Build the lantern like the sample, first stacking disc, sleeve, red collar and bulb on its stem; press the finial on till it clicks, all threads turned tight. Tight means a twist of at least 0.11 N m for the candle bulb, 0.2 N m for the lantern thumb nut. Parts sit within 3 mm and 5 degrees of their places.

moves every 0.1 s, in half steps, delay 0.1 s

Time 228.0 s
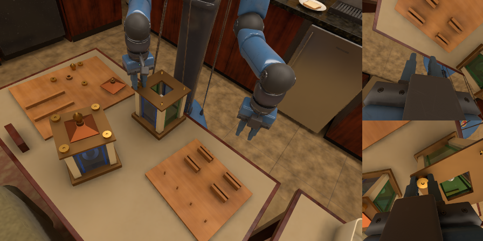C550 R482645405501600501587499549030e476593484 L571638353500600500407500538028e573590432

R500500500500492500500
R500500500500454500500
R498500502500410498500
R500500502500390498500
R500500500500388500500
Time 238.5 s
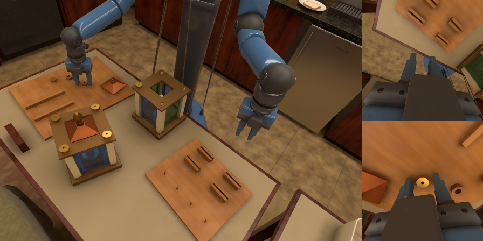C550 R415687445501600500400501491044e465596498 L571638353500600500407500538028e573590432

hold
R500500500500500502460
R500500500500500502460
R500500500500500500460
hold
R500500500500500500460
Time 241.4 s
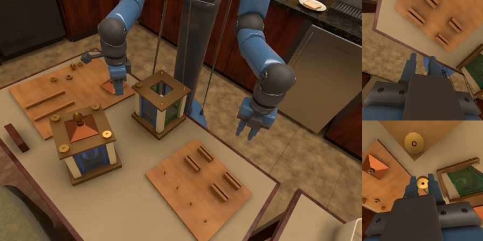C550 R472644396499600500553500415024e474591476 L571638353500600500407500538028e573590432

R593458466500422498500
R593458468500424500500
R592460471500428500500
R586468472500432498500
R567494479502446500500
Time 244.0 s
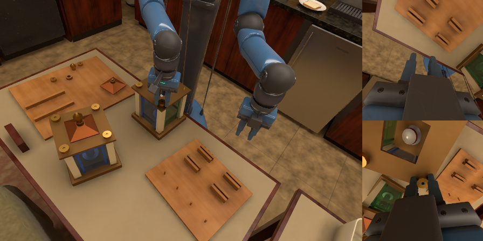C550 R504644385500600501590500457024e485584462 L571638353500600500407500538028e573590432

R498502500500614502500
R498502500500614502500
R498502500500612502500
R498502500500612502500
R498502502500612500500
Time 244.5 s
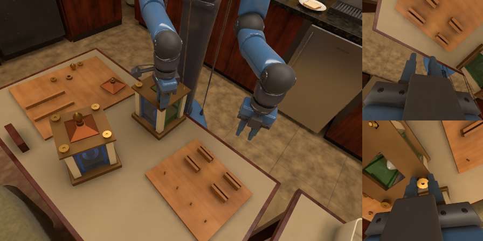C550 R504644385500600500507500400024e485584462 L571638353500600500407500538028e573590432

R498502502500612500500
R498502502502612502500
R498502502502612502500
R498502502500612500500
R498502502500612500500
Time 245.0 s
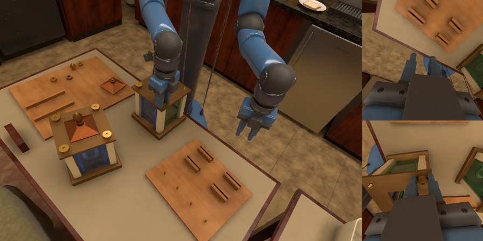C550 R504644385500600501423500437024e485584462 L571638353500600500407500538028e573590432

R499502504500612502500
R499502504502612502500
R499502504502612500500
R499502504500612500500
R501502504500612502500
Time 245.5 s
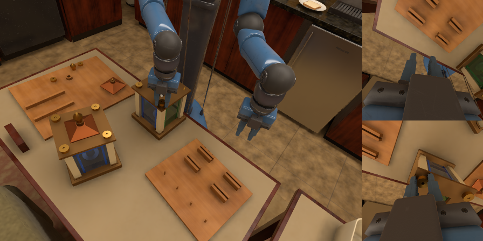C550 R504644385500600500407500537024e485584462 L571638353500600500407500538028e573590432

R501502504500610500500
R501502504500610500500
R501502504502612500500
R501502504502612500500
R500502502500612500500
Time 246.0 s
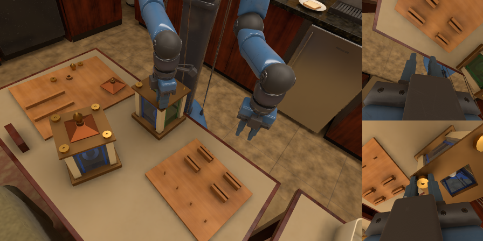C550 R504644385500600500486500599024e485584462 L571638353500600500407500538028e573590432

R500502502500612500500
R500502502500612500500
R500502502500604500500
R500502502502564500500
R500500502502522500500
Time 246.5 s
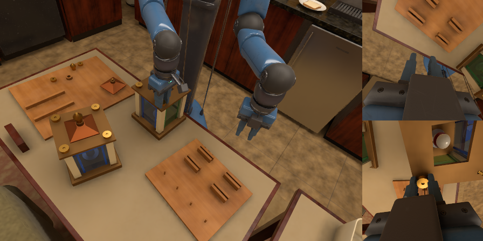C550 R504644385500600500577500564024e485584462 L571638353500600500407500538028e573590432

R500500502500504500500
hold
hold
R500502502500500500510
hold
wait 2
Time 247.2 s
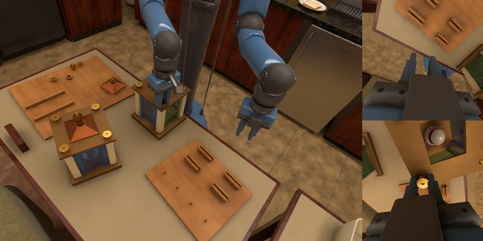C550 R504644385500600500578500563024e485584463 L571638353500600500407500538028e573590432

hold
hold
R500498498500492500500
R500498498500452500500
R500498500500410500500
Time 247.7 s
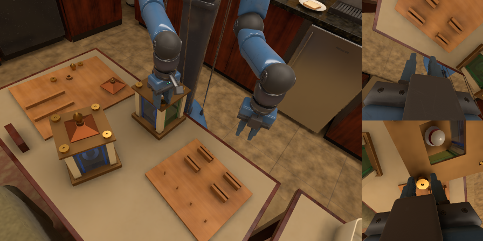C550 R504644385500600501573499568034e485584462 L571638353500600500407500538028e573590432

R500498502500392500500
R500500500500388500500
R500500500500388500500
R500498500500388498500
R500500500502388498500
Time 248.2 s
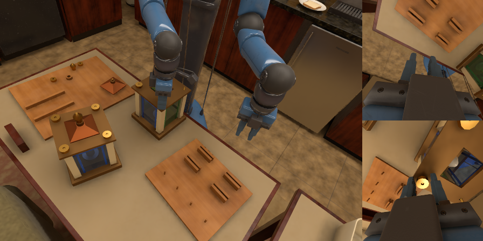C550 R504644385500600500480500598034e485584463 L571638353500600500407500538028e573590432

R500500500500388500500
R500498500500388500500
R500500502500388500500
R500500500500388500500
R500500500500388500500
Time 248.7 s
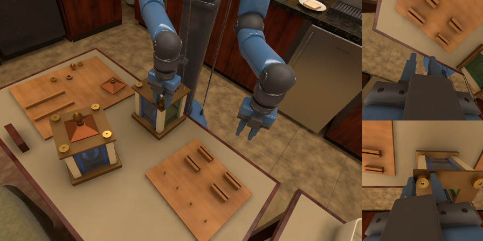C550 R504644385500600501405500530034e485584462 L571638353500600500407500538028e573590432

R500498500500388498500
R500500502500388498500
R500500502500388500500
R500500500500388500500
R500498500500388500500
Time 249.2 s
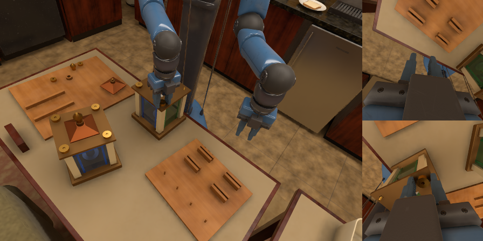C550 R504644385500600501427501431034e485584462 L571638353500600500407500538028e573590432

R500498500500388500500
R500500500500388500500
R500500500500386500500
R500500500500388500500
R500500500500388498500
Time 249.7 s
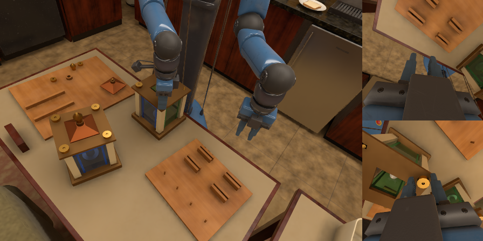C550 R504644385500600501525501403034e485584462 L571638353500600500407500538028e573590432

R500500500500388498500
R500498502500396500482
R500498502500434500500
hold
hold
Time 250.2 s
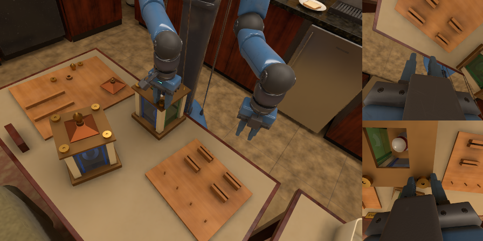C550 R504644385500600501588500452034e485584462 L571638353500600500407500538028e573590432

hold
hold
R498500500500508500500
R498500500500548500500
R498500500500590502500
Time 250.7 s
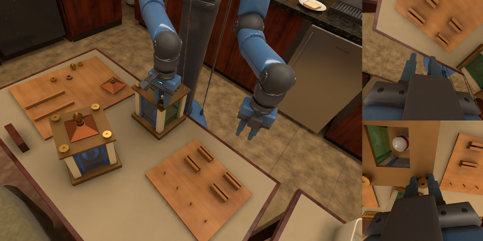C550 R504644385500600501584500446025e485584462 L571638353500600500407500538028e573590432

R498500500500608502500
R498500500500612502500
R498500500500612502500
R498500500500612502500
R498500502500612502500
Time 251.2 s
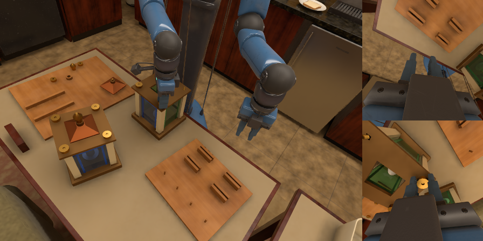C550 R504644385500600500498500400024e485584462 L571638353500600500407500538028e573590432

R498500502500612502500
R498500502500612500500
R498500502500612500500
R499500504502614500500
R499500504502614502500
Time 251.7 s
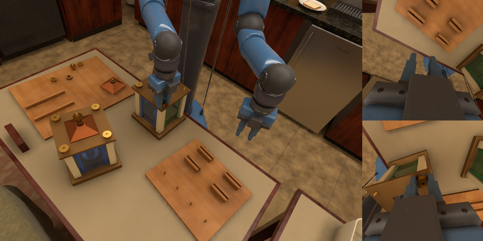C550 R504644385500600500412500453024e485584462 L571638353500600500407500538028e573590432

R499500504502612502500
R500500502500610500500
R500500502500612500500
R500500502500612502504
R498500502500612502500
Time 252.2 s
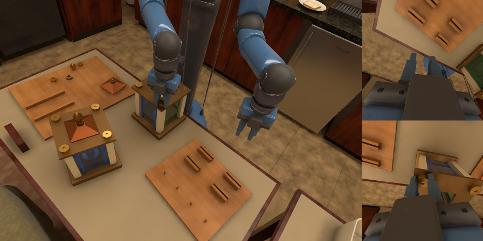C550 R504644385500600501422500563023e485584462 L571638353500600500407500538028e573590432

R498500502500612502500
R498500502500612502500
R498500502500612502500
R498500502500612502500
R498500502500612502500
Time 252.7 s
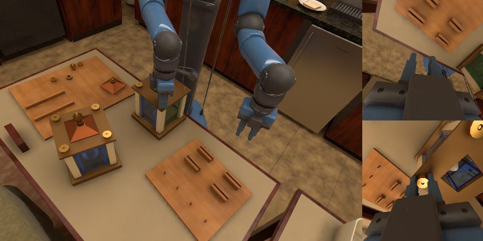C550 R504645385500600500507500600023e485584463 L571638353500600500407500538028e573590432

R498500502502612502500
R498500502502606502500
R498500502500566502500
hold
R498500502500504500500
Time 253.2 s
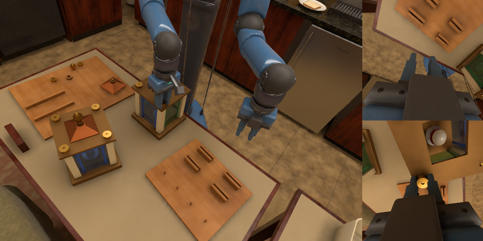C550 R504645385500600500578500563023e485584462 L571638353500600500407500538028e573590432

hold
hold
R498500502500498500511
hold
hold
hold
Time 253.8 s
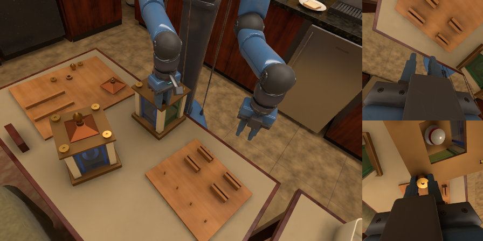C550 R504645385500600501578500563034e485584463 L571638353500600500407500538028e573590432

R500498500500492500500
R502498500500452500500
R502498500500410500500
R500500500500390500500
R500500500500388500500
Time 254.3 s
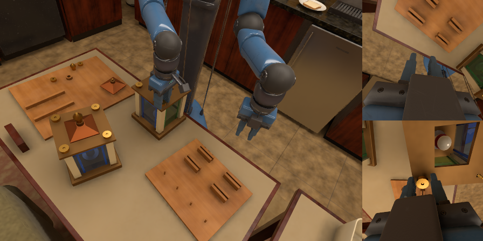C550 R504645385500600501542499591034e485584462 L571638353500600500407500538028e573590432

R500500500500388500500
R500498500500386498500
R500498500502386498500
R500500502500388500500
R500500500500386500500
